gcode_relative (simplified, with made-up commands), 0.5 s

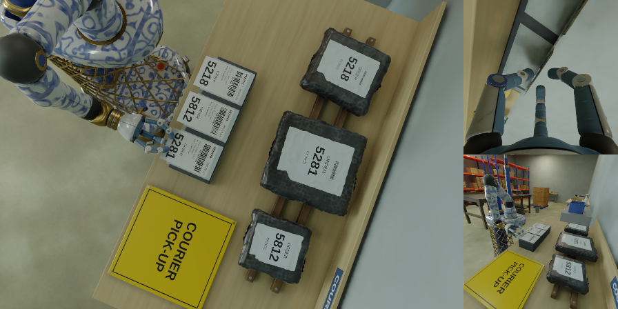R 400 -279 925, 99 -3 -16, 16 0 99, 28, tips 0 -22 146, 19 11 146, -19 11 146. Base. Camera 629 -369 1962, -3 12 -99, 93 36 1

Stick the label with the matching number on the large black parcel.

G91 G1 X0.4 Y-0.9 Z-0.2 A0.0 B0.0 C0.0 S18.9
M100 (thumb) 0.0 5.0 0.0
M100 (index) -3.3 -2.2 -0.1
M100 (middle) 3.3 -2.2 -0.1
